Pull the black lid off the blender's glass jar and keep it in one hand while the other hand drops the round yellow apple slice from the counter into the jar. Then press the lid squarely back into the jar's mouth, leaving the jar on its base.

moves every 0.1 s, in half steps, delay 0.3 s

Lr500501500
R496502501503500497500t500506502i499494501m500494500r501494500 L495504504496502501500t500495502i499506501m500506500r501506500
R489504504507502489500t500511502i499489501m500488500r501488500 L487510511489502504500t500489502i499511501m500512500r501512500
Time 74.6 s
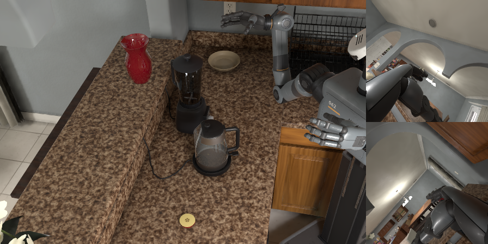C543 R532737639429498430431488571096t517487622i529606624m506607625r482607621e591828638 L581721480423498564557542570096t517513622i529394623m506393625r482393621e706769436

R479508505513504483500t500512501i499489501m500488500r501488500 L477518520482504508500i499511501m500512500r501512500
R471512508518504477500t500511500i499488500m500488500r501489500 L468526530474506511500t500489500i499512500m500512500r501512500
R467514509520504472500t500510500i499488500m500488500r501488500 L462528532470508512500t500490500i499512500m500512500r501512500
R465514508521506469500t500511500i499489500m500488500r501488500 L459530533468508513500t500490500i499511500m500512500r501512500
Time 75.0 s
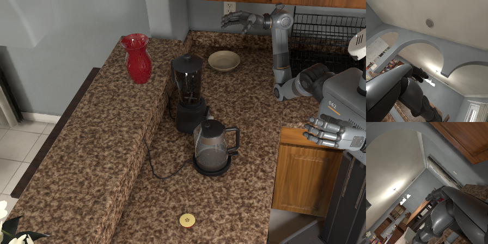C543 R530738639428507431431489571082t517497624i528595625m506597625r483596621e593825642 L578723483424500566557549566083t517503624i528405625m506404625r483404621e703767435

R463512509522506471500t500513500i499489500m500488500r501488500 L460532533467506514500t500489500i499511500m500512500r501512500e441514470
R465512508522506471500t500511500i499490500m500489500r501490500 L460532533467506514500t500490500i500505500m500505500r500505500e432528468
R465514508522506471500t500508500i500495500m500495500r500495500 L459532535468508513500t500492500i500505500m500505500r500504500e427528472
R462514507522506471500t500502500i500497500m500496500r500497500 L459532535468508513500t500496500i500504500r500502500e431522477
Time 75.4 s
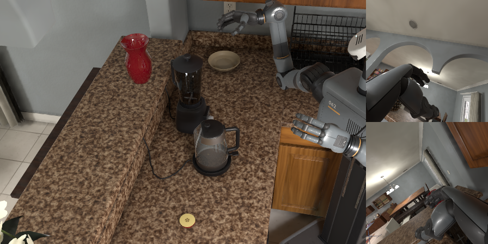C543 R522742642430533437431493572055t517510624i527582625m506582625r484582621e596814652 L570730490428509569554569548057t517491624i527418625m506418625r484419621e693767429

R463514509522506471500t500502500r500498500 L459532535467508514500t501483497i499513498m500508499e435518482
R463514509521506469500t500502500i500496500 L460532537467508514500t500500499i500501500m500501500e438510485
R465514508521506469500t500510498i499493499m500496499 L462532536468508513500t499502500i500497500e438502492
R464514506522504471500t500501500i500500499m500500499 L463530534468508513500t499507501e443496494
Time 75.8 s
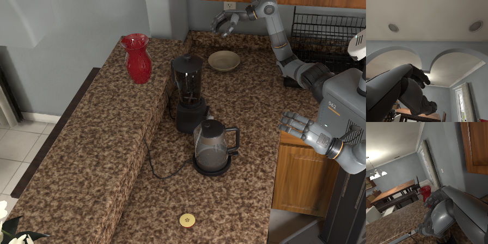C543 R515746644438558447433496574042t517517624i526576625m506575625r485576621e596801659 L561737498431518570548584526040t517481624i526426625m506424625r485422621e677773424

R462516507522504471500i500502500m500501500 L463532534468508513500
R462516507522506471500 L461532534467506514500
R462514507522506471500 L461530534467506514500
R460516507522506471500 L464530536467508514500
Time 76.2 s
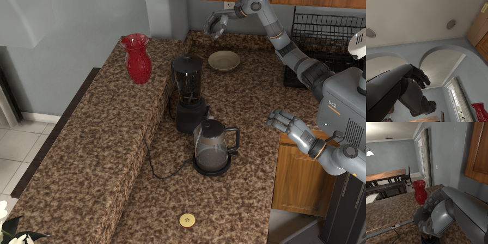C543 R508750646450576458435499576035t517522623i526572624m506573624r485575621e595790662 L554743504432527569541591505043t517483623i526424625m506423625r485423621e667773423

R460516507522506471500 L464530536468508513500
R461518505522506471500 L464528531470506512500
R460520505522504471500 L472522524476506510500e461460509
R456522507522504471500 L481516519483504506500e470460510
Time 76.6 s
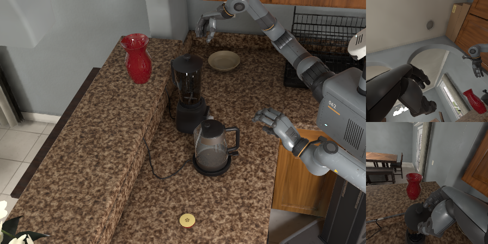C543 R499754648471593476438501579039t517519624i526574625m506575624r485575621e588772663 L544751513433537564529593476043t517483624i526423625m506423625r485423621e652767423

R448528509523504473500 L489508510489502504500
R439534513521504476500 L497504503
R443534513513504483500
R455530511506502494500
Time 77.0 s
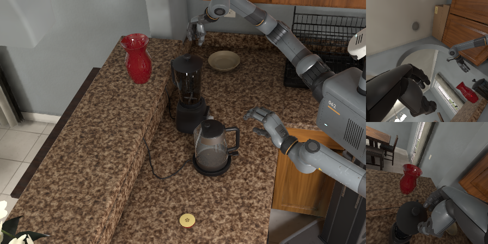C543 R490760651492599493441501581039t517519624i526574625m506575624r485575621e580759658 L539755517432543560523590462043t517483624i526423625m506423625r485423621e645760425

R473520507
R491506505501500502500
R501500502
hold
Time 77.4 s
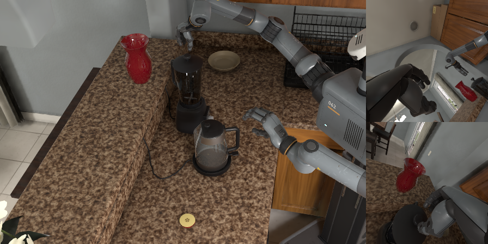C543 R480766654500600500442500582039t517519624i526574625m506575624r485575621e574753653 L539755517432543560523590462043t517483624i526423625m506423625r485423621e645759425

R501500497500500500500
hold
R500504500
R504522501
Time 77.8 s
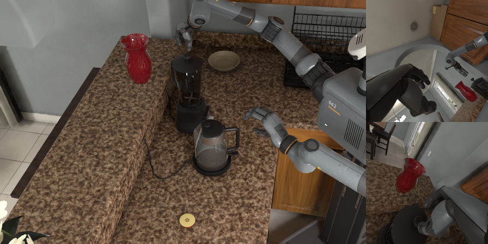C543 R480766654500600500443500582039t517519624i526574625m506575624r485575621e574753653 L539755518432543560523590462043t517483624i526423625m506423625r485423621e645759425

R506542500
R507554502
R507556502
R504548501
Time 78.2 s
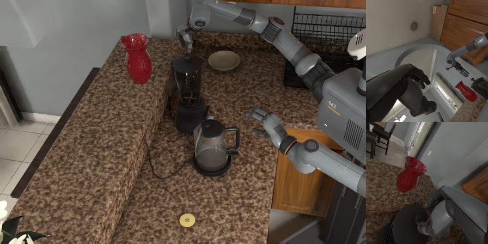C543 R481771654500600500442500582039t517519624i526574625m506575624r485575621e576755655 L539755517432543560523590462043t517483624i526423625m506423625r485423621e645759425

R502536499
R499520498
hold
hold
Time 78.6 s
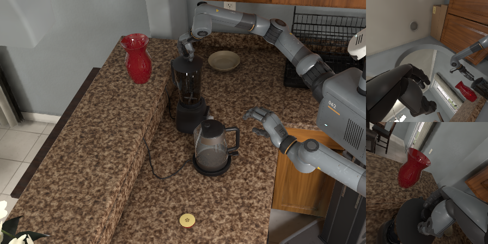C543 R481782654500600500443500582040t517519624i526574625m506576625r485575621e578758657 L539755518432543560523590462043t517483624i526423625m506423625r485423621e645759425

R502498499m500498500
hold
hold
R502498499
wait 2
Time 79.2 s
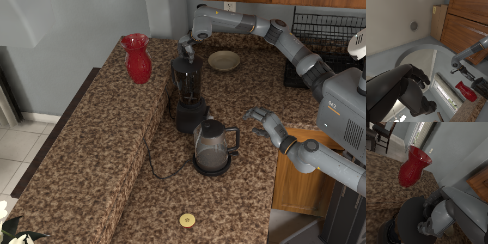C543 R481783654500600500442500582040t517519624i526574625m506575625r485575621e579759657 L539755517432543560523590462043t517483624i526423625m506423625r485423621e645759425

hold
R501502497m500498499
R501506497
R502508499
R502508499m500498500
R500508500m500499500
R500508500m500501501
